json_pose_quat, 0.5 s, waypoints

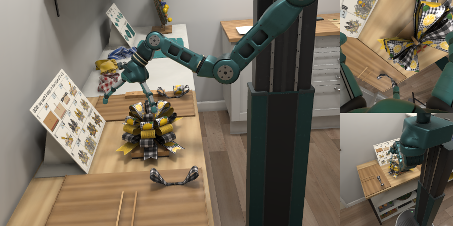R -15 -550 1058, 3 -12 -99, -24 96 -12, 148, tips 0 -106 137, 93 53 139, -93 53 138. Base. Camera 1308 -349 1633, -90 -5 -42, -2 100 -7
{"arm": {"position": [-0.015, -0.550, 1.058], "rotation": [0.006, -0.121, 0.991, -0.060], "gripper": 0.148, "thumb": [0.000, -0.106, 0.137], "index": [0.093, 0.053, 0.139], "middle": [-0.093, 0.053, 0.138]}, "base": [0.000, 0.000, 0.000]}

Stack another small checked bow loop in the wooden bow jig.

{"arm": {"position": [0.108, -0.515, 1.018], "rotation": [0.018, -0.374, 0.927, -0.031], "thumb": [0.000, -0.108, 0.136], "index": [0.095, 0.055, 0.137], "middle": [-0.095, 0.055, 0.138]}}
